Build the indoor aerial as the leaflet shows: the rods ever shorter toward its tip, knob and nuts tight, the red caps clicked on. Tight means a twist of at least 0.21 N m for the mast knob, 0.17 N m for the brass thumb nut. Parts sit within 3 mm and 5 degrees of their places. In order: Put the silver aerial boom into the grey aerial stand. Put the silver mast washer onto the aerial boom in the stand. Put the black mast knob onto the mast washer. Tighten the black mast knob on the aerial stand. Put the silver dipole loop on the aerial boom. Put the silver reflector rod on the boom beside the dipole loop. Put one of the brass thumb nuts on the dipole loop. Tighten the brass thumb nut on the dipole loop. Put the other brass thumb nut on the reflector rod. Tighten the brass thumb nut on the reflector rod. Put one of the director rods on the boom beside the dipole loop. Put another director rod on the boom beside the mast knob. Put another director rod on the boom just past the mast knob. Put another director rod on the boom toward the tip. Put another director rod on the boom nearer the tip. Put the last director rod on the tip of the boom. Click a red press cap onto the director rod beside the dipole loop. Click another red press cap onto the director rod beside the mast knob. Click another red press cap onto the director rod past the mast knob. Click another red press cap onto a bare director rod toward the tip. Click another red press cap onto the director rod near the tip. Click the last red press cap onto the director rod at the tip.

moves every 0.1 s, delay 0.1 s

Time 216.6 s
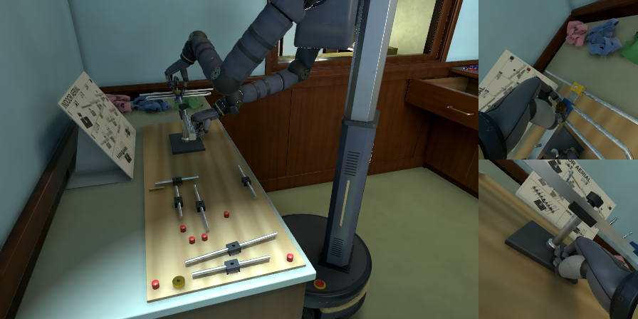C528 R454629536466594489410465475000t534567599i520542563m505540564r490537558l478537554e559573585 L435589565500600499588500453009t517471624i515437625m507456570r491460562l479461555e486558482

L498501500500555499500t499492498i502511497m500500497r499500497
L499502500501554499500t498490497i502512496m500500497r499500497l501499498
L499501500501552499500t498489497i502514496m500500497l501499498
L499501500501548499500m500500497r500499497l500499498
L498500500501532499500m500500497e486483502
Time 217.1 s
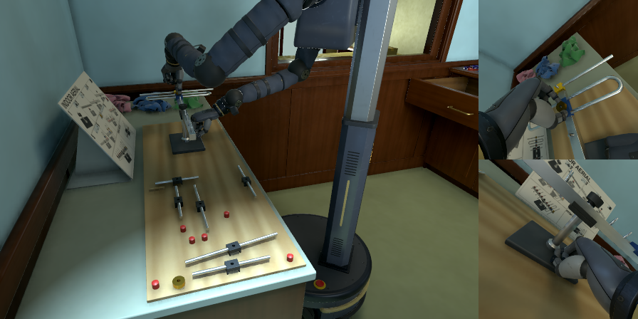C528 R454629536466593489410465475000t534567599i520542563m505540564r490537558l478537554e559573585 L435589566499600499520499402009t519470624i515436625m507456565r490460558l479460553e476547473

L499500500501513499500t495489497i503516495m500499498l500499499
hold
Lm500499499r500499499l500499499
Lt497490497i502512496
Lt499496499i501505499
L496501499500499499500t500501500i500499500m500501501r500501501l500501501
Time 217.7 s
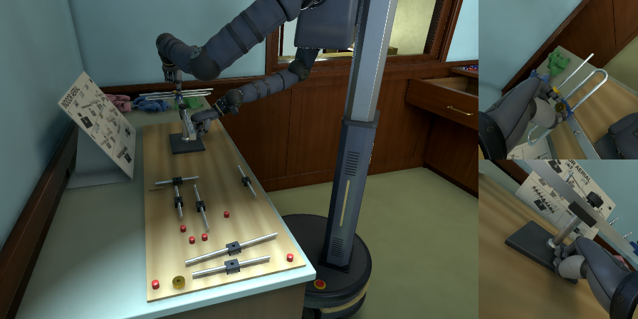C528 R454629536466593489410465475000t534567599i520542563m505540564r490537558l478537554e559574585 L436589566500600500509500400009t518470624i516437625m507455563r490458556l478458551e474545473

L497501500500483499500t500502500i500498500e511514500
L497502500499463500500t499503500i499498500e521526501
L498502499499452500500t500504500i500497500
L498501500500447500500t500503500
L498501501500445501500
